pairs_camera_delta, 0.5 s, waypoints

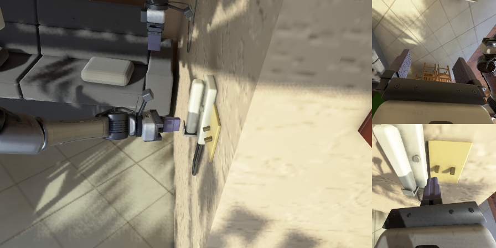R -31 1 808, 94 -2 34, 31 46 -83, 0. L -101 -275 898, -12 79 61, 3 61 -79, 94. Camera 1773, 12 -79 -61

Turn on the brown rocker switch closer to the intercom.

R: position x=+16 y=+13 z=+28 rotation rx=+9.1 ry=+12.6 rz=+6.0
